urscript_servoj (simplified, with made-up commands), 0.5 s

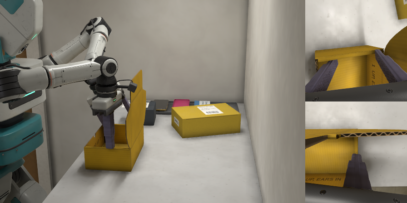R joints 112 20 -101 79 -69 90 -123, 503 -85 893, 1 1 -100, 1 -100 -1, 0. L joints 130 25 -119 116 -87 73 12, 462 129 871, 41 16 -90, 86 26 44, 90. Torso joints 203. Base. Camera 1047 -1264 1411, -31 91 -28, 95 32 -1
right: servoj([1.9603, 0.3502, -1.7661, 1.3846, -1.2038, 1.5730, -2.1484])
right: rq_move(255)
left: servoj([2.2724, 0.4369, -2.0807, 2.0328, -1.5108, 1.2785, 0.2160])
left: rq_move(75)
set_torso([0.203])
set_base([0.000, 0.000, 0.0000])

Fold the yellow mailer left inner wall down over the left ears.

right: servoj([1.9536, 0.3512, -1.7721, 1.3885, -1.2028, 1.5752, -2.1458])
left: servoj([2.3376, 0.5159, -2.0106, 2.0795, -1.4521, 1.2861, 0.2421])
left: rq_move(77)
set_torso([0.201])
set_base([0.000, 0.000, -0.0004])
